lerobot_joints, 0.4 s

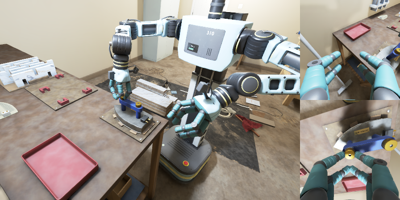R joints 88 27 -89 80 82 -86 -34, 562 -107 126, 12 0 -99, 3 100 0, 18, tips 19 -17 129, 19 17 130, -19 5 126, -19 -5 126. L joints 70 74 -78 120 -122 35 -60, 560 206 178, 72 -40 -57, -49 -87 0, 44, tips 19 30 131, 19 -30 131, -19 -30 131, -19 30 131. Torso joints 697. Base. Camera 862 369 491, -60 -57 -57, -71 70 5
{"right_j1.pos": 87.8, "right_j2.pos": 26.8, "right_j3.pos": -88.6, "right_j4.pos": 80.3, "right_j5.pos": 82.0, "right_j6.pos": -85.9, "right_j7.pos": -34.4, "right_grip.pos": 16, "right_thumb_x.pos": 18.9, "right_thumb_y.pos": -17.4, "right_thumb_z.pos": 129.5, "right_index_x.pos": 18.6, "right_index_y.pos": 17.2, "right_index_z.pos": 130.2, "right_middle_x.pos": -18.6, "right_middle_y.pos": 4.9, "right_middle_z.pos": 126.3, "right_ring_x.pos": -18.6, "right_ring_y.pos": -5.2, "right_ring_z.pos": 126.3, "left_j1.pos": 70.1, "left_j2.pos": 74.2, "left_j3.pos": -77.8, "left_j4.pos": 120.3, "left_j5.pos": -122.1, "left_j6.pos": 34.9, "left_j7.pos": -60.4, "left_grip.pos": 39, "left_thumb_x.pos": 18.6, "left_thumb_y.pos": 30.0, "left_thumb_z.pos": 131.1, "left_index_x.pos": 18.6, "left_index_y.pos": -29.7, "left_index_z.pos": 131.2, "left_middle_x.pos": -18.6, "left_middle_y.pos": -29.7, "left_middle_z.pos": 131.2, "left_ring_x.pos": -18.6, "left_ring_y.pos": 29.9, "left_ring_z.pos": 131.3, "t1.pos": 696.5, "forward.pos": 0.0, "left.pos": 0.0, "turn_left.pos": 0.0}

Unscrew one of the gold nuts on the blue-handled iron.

{"right_j1.pos": 86.7, "right_j2.pos": 27.6, "right_j3.pos": -86.8, "right_j4.pos": 79.9, "right_j5.pos": 87.3, "right_j6.pos": -84.0, "right_j7.pos": -94.3, "right_grip.pos": 3, "right_thumb_x.pos": 19.0, "right_thumb_y.pos": 3.0, "right_thumb_z.pos": 121.1, "right_index_x.pos": 18.6, "right_index_y.pos": -14.3, "right_index_z.pos": 112.8, "right_middle_x.pos": -18.6, "right_middle_y.pos": -13.6, "right_middle_z.pos": 114.8, "right_ring_x.pos": -18.6, "right_ring_y.pos": 13.3, "right_ring_z.pos": 114.8, "left_j1.pos": 70.1, "left_j2.pos": 74.2, "left_j3.pos": -77.8, "left_j4.pos": 120.4, "left_j5.pos": -122.3, "left_j6.pos": 34.8, "left_j7.pos": -60.3, "left_grip.pos": 39, "left_thumb_x.pos": 18.6, "left_thumb_y.pos": 29.9, "left_thumb_z.pos": 130.8, "left_index_x.pos": 18.6, "left_index_y.pos": -29.6, "left_index_z.pos": 131.3, "left_middle_x.pos": -18.6, "left_middle_y.pos": -29.6, "left_middle_z.pos": 131.3, "left_ring_x.pos": -18.6, "left_ring_y.pos": 30.6, "left_ring_z.pos": 130.5, "t1.pos": 697.7, "forward.pos": -0.2, "left.pos": -0.3, "turn_left.pos": 0.0}
